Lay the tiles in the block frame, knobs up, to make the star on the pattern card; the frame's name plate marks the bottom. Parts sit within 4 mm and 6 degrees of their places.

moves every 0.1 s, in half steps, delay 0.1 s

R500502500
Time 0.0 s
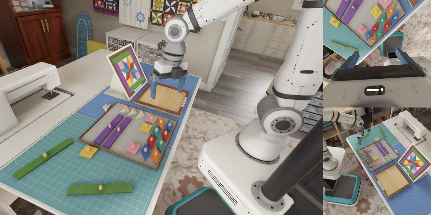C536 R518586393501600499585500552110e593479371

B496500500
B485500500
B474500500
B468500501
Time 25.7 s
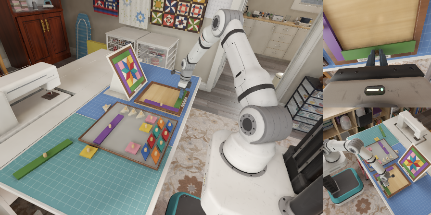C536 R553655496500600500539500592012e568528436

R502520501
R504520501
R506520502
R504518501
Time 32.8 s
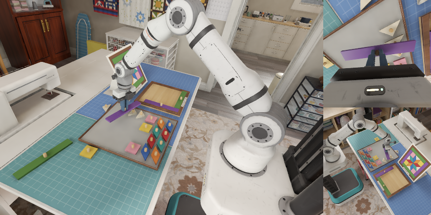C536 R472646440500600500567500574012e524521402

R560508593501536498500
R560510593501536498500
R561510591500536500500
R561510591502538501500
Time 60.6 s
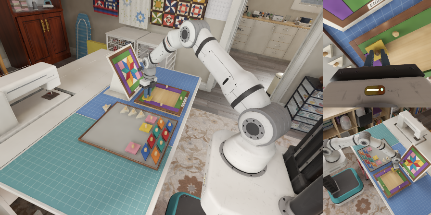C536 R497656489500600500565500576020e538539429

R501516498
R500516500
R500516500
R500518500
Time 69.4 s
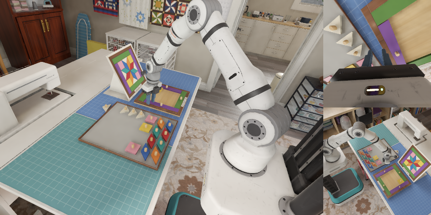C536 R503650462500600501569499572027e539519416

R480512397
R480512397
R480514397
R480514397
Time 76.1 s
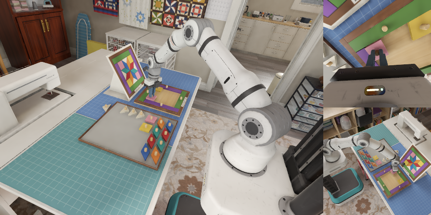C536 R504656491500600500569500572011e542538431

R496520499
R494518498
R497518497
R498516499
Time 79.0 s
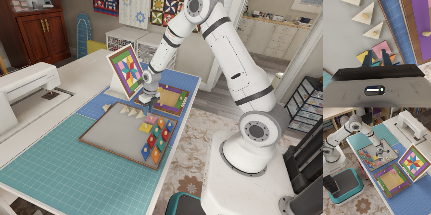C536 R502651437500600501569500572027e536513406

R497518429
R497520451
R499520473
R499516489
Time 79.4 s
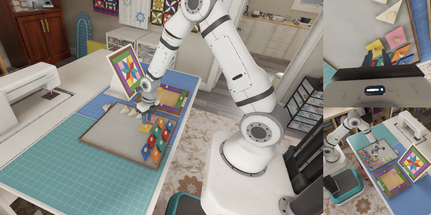C536 R501653423500600501569500572027e532510399

hold
hold
hold
R500522500
R501532498
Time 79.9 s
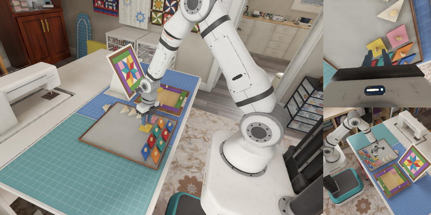C536 R501653423500600500569500572027e532510398

R500538500
R500536500500500500472
R500530500
R500520500
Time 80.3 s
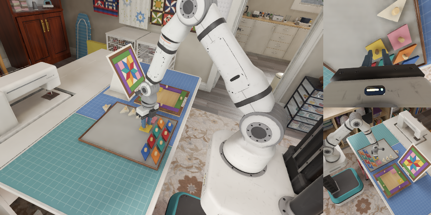C536 R501658422500600500569500572027e529514400

R500514500
hold
hold
hold
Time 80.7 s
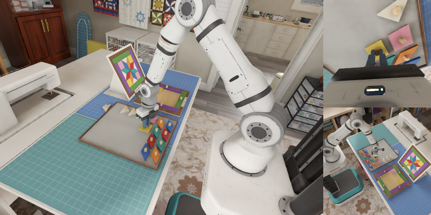C536 R501659422500600500569500572011e529515401

R500496500
R502478501
R503466503
R508466509
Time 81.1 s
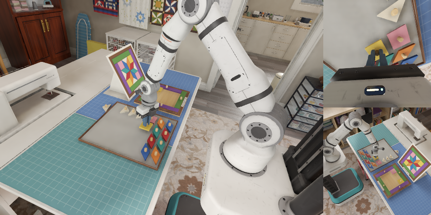C536 R501654423500600500569500572011e530512399

R515476526
R525490542
R536500559
R544502574
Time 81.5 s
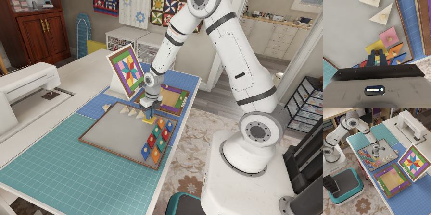C536 R505648429500600500569500572011e536507399

R549504584
R551508585
R549510584
R551512582
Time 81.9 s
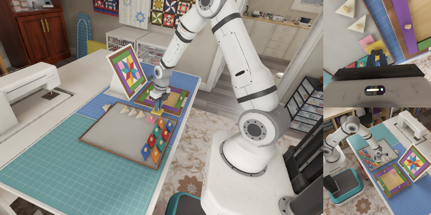C536 R516646447500600500569501572011e544508408

R551514582
R551514582
R548514580
R543514573
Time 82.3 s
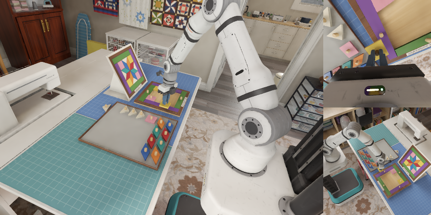C536 R527647465500600500569501572011e552512418

R536518562
R531522550
R523528538
R515532526
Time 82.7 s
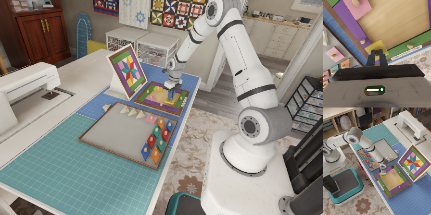C536 R534649478500600500569500572011e557517425

R510536513
R503538505
R500532503
R500524500
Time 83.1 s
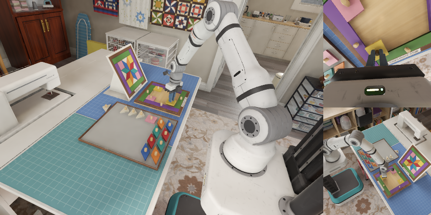C536 R536654480500600500569500572011e558521428

R500516500
hold
R500512500
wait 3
R501516498
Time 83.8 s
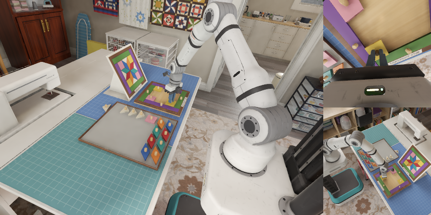C536 R536655480500600500569500572011e557522429

R501518498
R501520498
R501522498
R502522494
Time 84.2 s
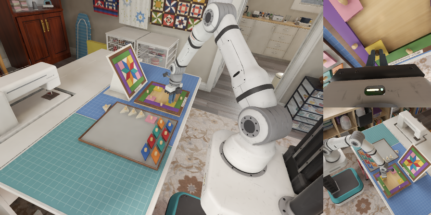C536 R536656480500600500569500572011e557523430

hold
R501516498
hold
hold
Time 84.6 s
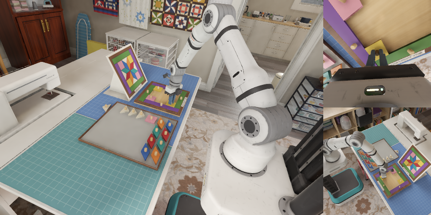C536 R536658480500600500569500572011e557524430

R500502500
hold
hold
hold
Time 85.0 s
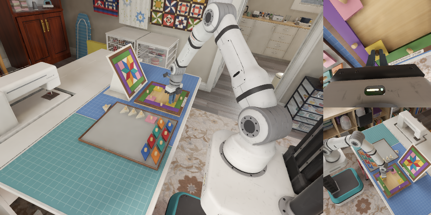C536 R536656480500600500569500572011e557523430

R500512500500500500516
hold
hold
hold
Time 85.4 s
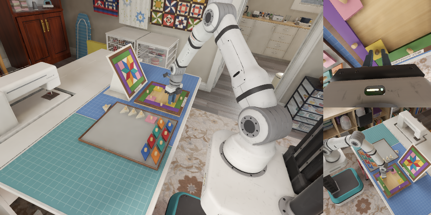C536 R536657480500600500569500572027e557523430

hold
R500508500
R501500498
R500494494
R496492492
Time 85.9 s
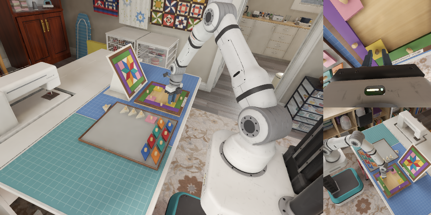C536 R536656480500600500569500572027e558522429

R487494481
R474500465
R459502447
R446506431
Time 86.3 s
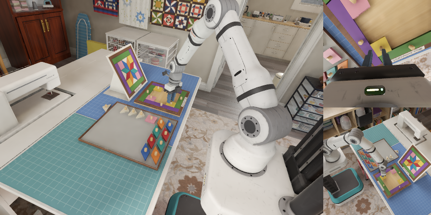C536 R533652475500600500569500572027e556518426

R440508420
R438510416
R439512414
R439516417
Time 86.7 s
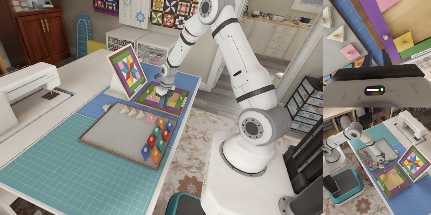C536 R521651459500600500569500572027e548514417

R446518428
R457520442
R471518460
R484518479
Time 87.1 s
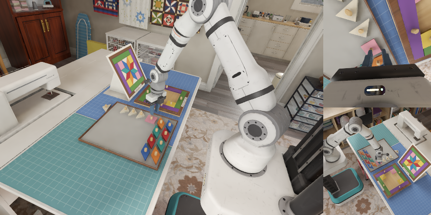C536 R509652443500600501569499572027e539513409

R494516492
hold
hold
R500514500
R500522500
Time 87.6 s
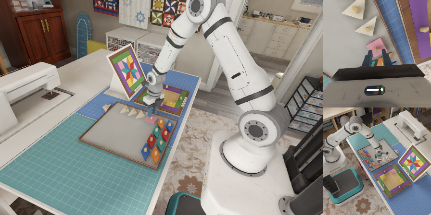C536 R507653440500600500569500572027e537513408

R500530500
R500536500
R500536500500502500472
R500530500
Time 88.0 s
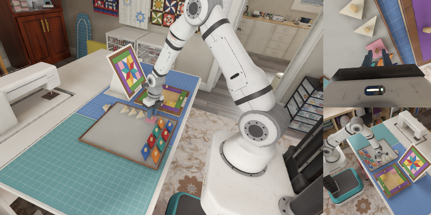C536 R507656440500600500569500572027e536516409

R500520500500500500500
R500514500
hold
hold
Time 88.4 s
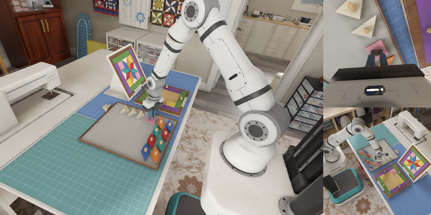C536 R507659440500600500570500572012e535517411

R500496500
R500478500
R503466503
R508466509
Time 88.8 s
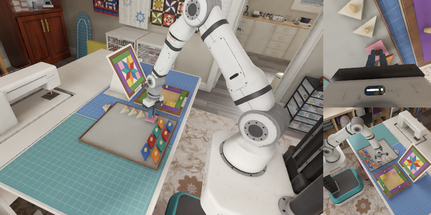C536 R507656440500600500570500572011e536515409

R515476529
R525488545
R537498565
R543502579
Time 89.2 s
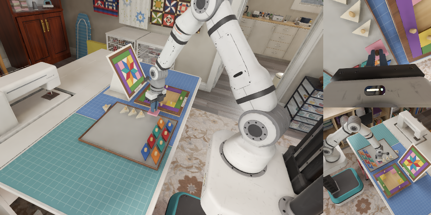C536 R510648446500600500570500572011e542511409

R547506587
R550508590
R550508590
R550510590
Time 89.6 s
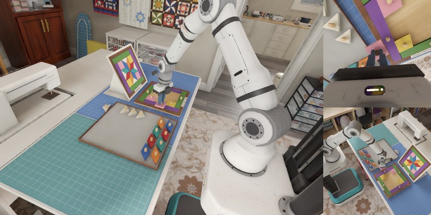C536 R520646464500600500570501572011e549513417

R550512590
R550512590
R550512590
R548514588
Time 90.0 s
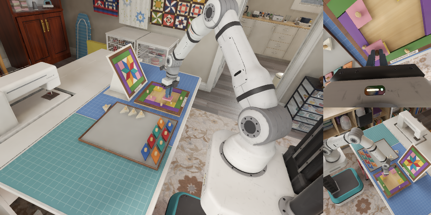C536 R531646483500600499570501572011e557519427

R547516584
R543516579
R538518566
R530522554
